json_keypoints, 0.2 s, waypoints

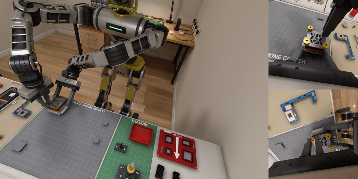R 532 -133 67, 0 0 -100, -100 -1 0, 14. L 469 -115 23, 78 9 -62, 11 -99 0, 66. Base. Camera 747 325 571, -69 -18 -70, -37 92 13
{"right": {"points": [532.3, -133.4, 187.4, 549.0, -132.8, 67.4, 515.3, -133.0, 67.5]}, "left": {"points": [375.0, -125.8, 96.9, 473.7, -157.7, 23.1, 464.1, -72.7, 23.1]}, "base": [0.0, 0.0, 0.000]}

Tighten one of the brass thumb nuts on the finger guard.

{"right": {"points": [531.9, -133.5, 186.5, 544.9, -139.2, 66.4, 519.1, -126.5, 66.5]}, "left": {"points": [374.8, -125.9, 96.7, 472.7, -150.2, 22.9, 465.0, -80.7, 22.9]}}
